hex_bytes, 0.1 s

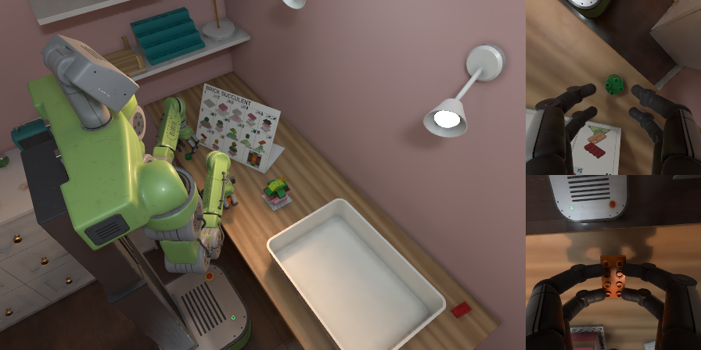R -203 1155 818, 1 100 0, -51 0 86, 19, tips 18 -17 131, 18 18 130, -18 17 131, -18 -18 131. L -411 1140 1127, 0 100 0, -95 0 33, 47, tips 18 31 147, 18 -31 146, -18 -31 147, -18 31 147. Base. Camera 1195, -3 77 64, 100 4 0

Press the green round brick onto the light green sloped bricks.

800800800800800800F858008008008008008008008008008008008007DE80383F7F67F9800A18800800800800800800800800800800800800800800800
